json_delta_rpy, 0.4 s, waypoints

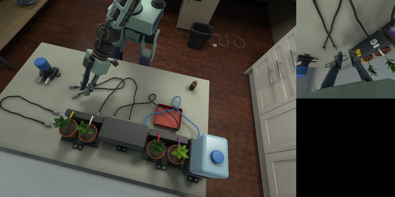R 557 19 93, 55 -27 -79, 44 90 0, 27. Base. Camera 790 371 703, -45 -10 -89, -37 93 8

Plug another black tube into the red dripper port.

{"arm": {"position": {"x": -16.9, "y": -83.8, "z": -6.9}, "rotation": {"roll": 1.5, "pitch": 3.2, "yaw": -31.1}, "grip": 0.22}, "base": {"forward": 0.2, "left": 0.0, "turn_left": 0.0}}
